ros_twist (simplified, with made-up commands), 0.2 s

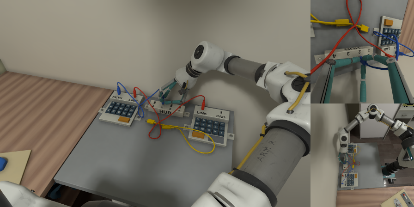R 672 -27 59, 10 52 -85, 45 74 50, 14, tips 0 -13 200, 13 -1 197, -11 10 197. Base. Camera -21 -202 673, 71 22 -67, 28 -96 -2

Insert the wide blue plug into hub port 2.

twist: {linear: {x: -0.002, y: -0.005, z: -0.024}, angular: {x: 0.00, y: 0.00, z: 0.00}}
gripper: {position: 0.000}
thumb: {thumb_x: 0.000, thumb_y: 0.000, thumb_z: 0.000}
index: {index_x: 0.000, index_y: 0.000, index_z: 0.000}
middle: {middle_x: 0.000, middle_y: 0.000, middle_z: 0.000}
cmd_vel: {linear: {x: 0.000, y: 0.000}, angular: {z: 0.00}}
